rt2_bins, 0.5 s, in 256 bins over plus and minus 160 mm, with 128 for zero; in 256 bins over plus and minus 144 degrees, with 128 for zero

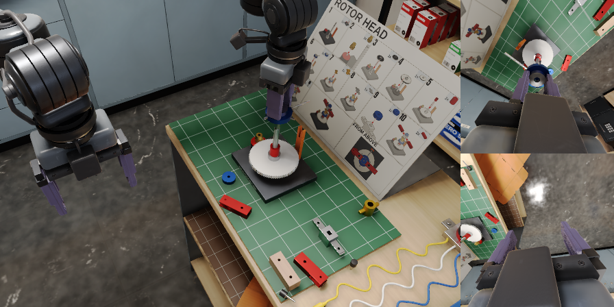R 313 -168 1127, 0 0 -100, 0 -100 0, 94. L 232 210 1060, 0 0 -100, 49 -87 0, 33. Base. Camera 728 -167 1619, -58 31 -75, 48 88 0

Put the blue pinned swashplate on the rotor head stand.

0 128 128 128 128 128 128 0 128 128 105 128 128 128 254 128 128 128
